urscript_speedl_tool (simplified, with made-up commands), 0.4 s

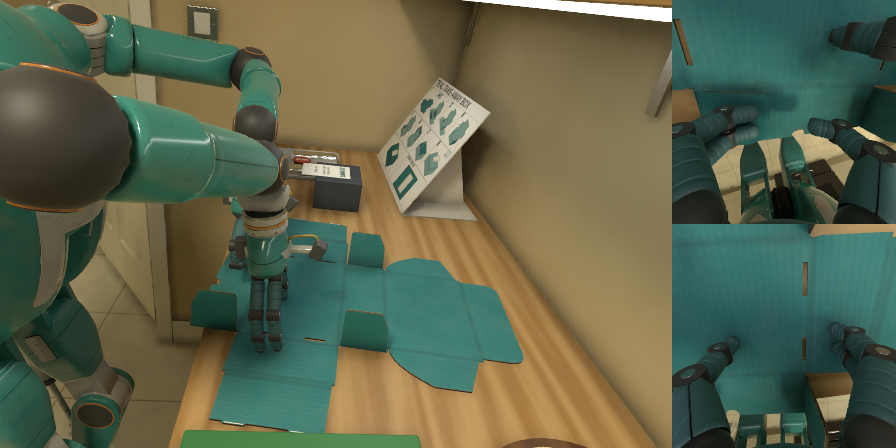R -40 447 544, 14 99 -2, -6 -1 -100, 100, tips 0 -58 145, 12 57 147, -12 61 145. L -112 442 665, -2 96 -27, -7 -27 -96, 48, tips 0 32 129, 12 -32 131, -12 -34 132. Base. Camera 466, 5 46 89, 99 -11 0

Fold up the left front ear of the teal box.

right: speedl(in_tool([0.000, 0.000, 0.000, 0.00, 0.00, 0.00]), a=5)
right: rq_move(58)
right: set_thumb([0.000, 0.000, 0.000])
right: set_index([0.000, 0.000, 0.000])
right: set_middle([0.000, 0.000, 0.000])
left: speedl(in_tool([0.001, 0.000, 0.011, 0.00, 0.00, 0.00]), a=5)
left: rq_move(160)
left: set_thumb([0.000, 0.000, 0.000])
left: set_index([0.000, 0.000, 0.000])
left: set_middle([0.000, 0.004, -0.004])
set_base([0.000, 0.000, 0.000])
